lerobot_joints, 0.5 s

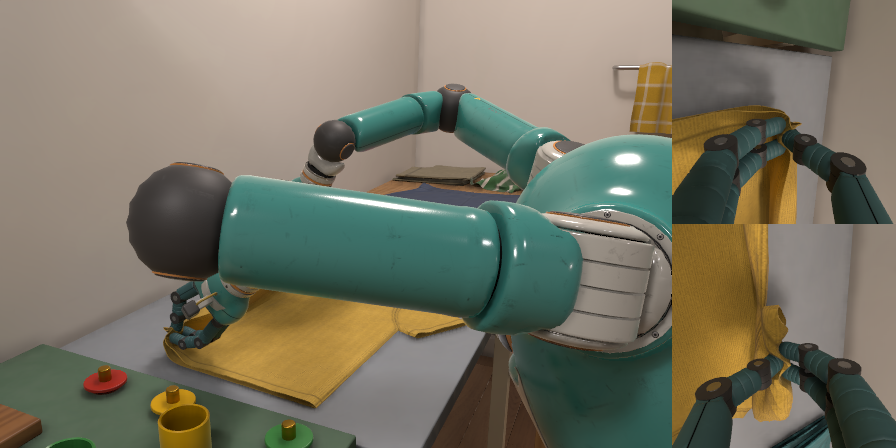R joints 130 79 -93 116 76 -73 78, 583 -224 96, 46 -7 -88, 87 -13 47, 0, tips 0 -9 145, 12 3 146, -12 4 146. L joints 125 55 -99 113 -139 66 96, 627 57 45, 74 -10 -66, 65 -12 75, 0, tips 0 6 146, 12 -6 147, -12 -5 146. Torso joints 329. Base. Camera 130 736 425, 33 -91 -26, -94 -34 -1
{"right_j1.pos": 130.2, "right_j2.pos": 78.5, "right_j3.pos": -92.6, "right_j4.pos": 115.7, "right_j5.pos": 76.3, "right_j6.pos": -73.2, "right_j7.pos": 78.0, "right_grip.pos": 0, "right_thumb_x.pos": 0.0, "right_thumb_y.pos": -8.8, "right_thumb_z.pos": 144.7, "right_index_x.pos": 11.5, "right_index_y.pos": 3.3, "right_index_z.pos": 145.9, "right_middle_x.pos": -11.5, "right_middle_y.pos": 3.8, "right_middle_z.pos": 146.4, "left_j1.pos": 125.3, "left_j2.pos": 54.7, "left_j3.pos": -98.6, "left_j4.pos": 113.5, "left_j5.pos": -139.5, "left_j6.pos": 66.1, "left_j7.pos": 96.0, "left_grip.pos": 0, "left_thumb_x.pos": 0.0, "left_thumb_y.pos": 6.0, "left_thumb_z.pos": 145.7, "left_index_x.pos": 11.5, "left_index_y.pos": -6.4, "left_index_z.pos": 147.0, "left_middle_x.pos": -11.5, "left_middle_y.pos": -5.3, "left_middle_z.pos": 146.1, "t1.pos": 329.4, "forward.pos": 0.0, "left.pos": 0.0, "turn_left.pos": 0.0}

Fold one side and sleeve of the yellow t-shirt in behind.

{"right_j1.pos": 130.2, "right_j2.pos": 80.0, "right_j3.pos": -94.6, "right_j4.pos": 123.1, "right_j5.pos": 73.8, "right_j6.pos": -73.1, "right_j7.pos": 84.3, "right_grip.pos": 0, "right_thumb_x.pos": 0.0, "right_thumb_y.pos": 18.7, "right_thumb_z.pos": 128.2, "right_index_x.pos": 11.5, "right_index_y.pos": -17.0, "right_index_z.pos": 133.9, "right_middle_x.pos": -11.5, "right_middle_y.pos": -19.1, "right_middle_z.pos": 133.4, "left_j1.pos": 124.8, "left_j2.pos": 55.3, "left_j3.pos": -98.6, "left_j4.pos": 115.9, "left_j5.pos": -140.7, "left_j6.pos": 67.5, "left_j7.pos": 97.4, "left_grip.pos": 0, "left_thumb_x.pos": 0.0, "left_thumb_y.pos": -23.9, "left_thumb_z.pos": 126.2, "left_index_x.pos": 11.5, "left_index_y.pos": 18.0, "left_index_z.pos": 134.1, "left_middle_x.pos": -11.5, "left_middle_y.pos": 16.4, "left_middle_z.pos": 134.2, "t1.pos": 328.7, "forward.pos": 0.0, "left.pos": 0.0, "turn_left.pos": 0.0}
